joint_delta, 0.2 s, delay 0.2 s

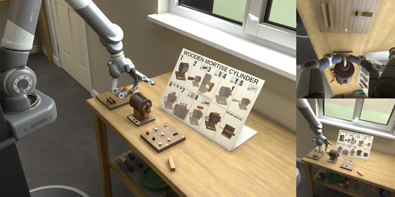R joints 4 16 -8 126 -33 38 11, 486 -159 886, 7 -27 -96, 97 -20 13, 15, tips 0 -22 158, 30 124 157, 0 17 160, -30 121 160. Torso joints 693. Camera -364 -1014 1597, 64 56 -52, 66 -75 0

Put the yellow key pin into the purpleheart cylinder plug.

R576447502485555557339489t500503498i500499501m500496498r500502498
